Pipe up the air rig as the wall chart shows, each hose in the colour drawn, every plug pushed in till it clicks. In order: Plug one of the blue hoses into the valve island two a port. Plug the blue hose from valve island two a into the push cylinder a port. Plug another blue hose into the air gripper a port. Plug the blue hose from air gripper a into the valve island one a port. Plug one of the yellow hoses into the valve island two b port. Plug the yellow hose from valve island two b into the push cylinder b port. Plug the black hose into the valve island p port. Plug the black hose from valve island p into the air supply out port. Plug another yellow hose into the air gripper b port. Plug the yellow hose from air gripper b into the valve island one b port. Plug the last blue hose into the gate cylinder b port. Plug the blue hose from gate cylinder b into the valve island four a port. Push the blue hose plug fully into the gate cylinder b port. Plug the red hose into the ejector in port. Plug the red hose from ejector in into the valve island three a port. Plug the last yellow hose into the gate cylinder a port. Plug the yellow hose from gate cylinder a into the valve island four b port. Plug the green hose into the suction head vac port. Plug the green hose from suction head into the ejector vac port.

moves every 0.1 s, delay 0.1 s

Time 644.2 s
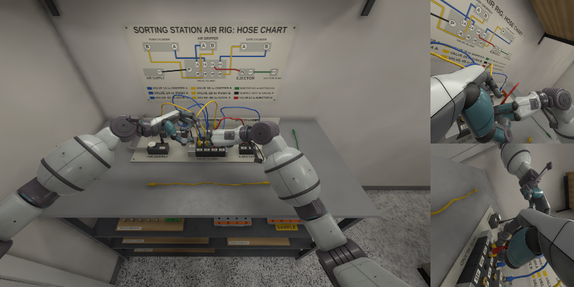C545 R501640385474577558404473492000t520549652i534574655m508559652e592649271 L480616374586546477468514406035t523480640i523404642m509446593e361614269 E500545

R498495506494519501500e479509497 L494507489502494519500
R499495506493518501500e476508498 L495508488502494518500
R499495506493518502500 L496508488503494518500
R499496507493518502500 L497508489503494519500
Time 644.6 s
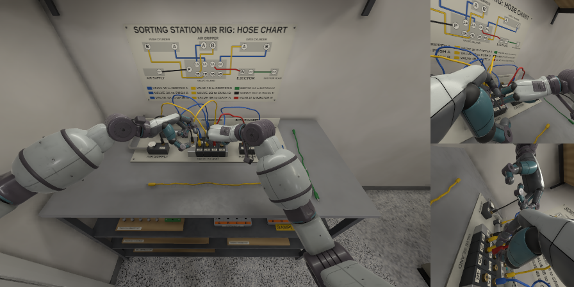C545 R501638388487582555406472520000t520549652i534574655m508559652e584652270 L477620369573567486473508404035t523480640i523404642m509446593e352600269 E500545

R499497506493518501500e488501506 L497509489502494519500
R498497507493519501500e494497510 L497509490502494519500
R499496508494519501500e499494513 L497510490502494519500
R498497508494518501500e495494513 L497511489502494519500
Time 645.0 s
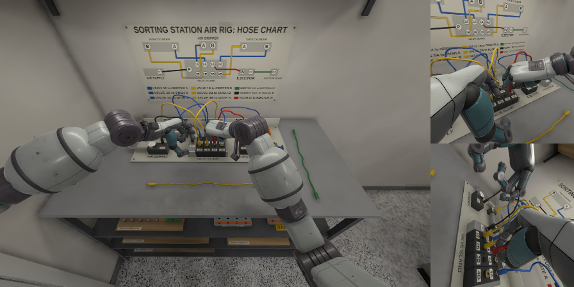C545 R501637390499588548416473547000t520549652i534574655m508559652e577653272 L475625365554584494480505402035t523480640i523404642m509446593e351596270 E500545

R499498507493518501500e498492516 L494517486503493519500
R499498509493517502500e495492516 L491523483503494519500
R499499515494515501500e496490520 L490530481502494519500
R499502523496512501500e499487523 L490531481501494519500
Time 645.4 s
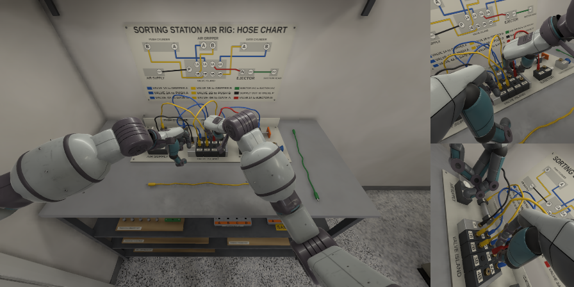C545 R501636394507592538431477568000t520549652i534574655m508559652e576650279 L471633359530595501489505401035t523480640i523404642m509446593e353598272 E500545

R500508530498507500500e500487521 L491531483501494518500
R501513532 L492528485501495516500
R500513527 L493523487501496513500
R500511520e504492510 L495518489501497511500
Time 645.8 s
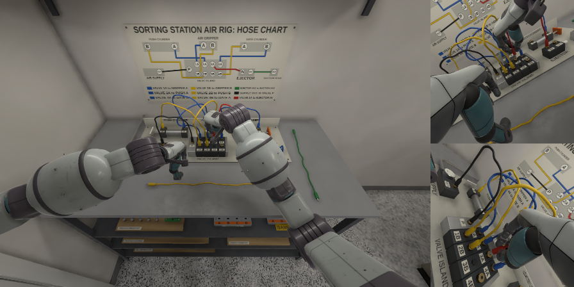C545 R501640405511593534437480575000t520549652i534574655m508559652e574645287 L466645353508600505496505400035t523480640i523404642m509446593e356603272 E500545

R500505511e508493507 L497510493
R501502504
hold
hold
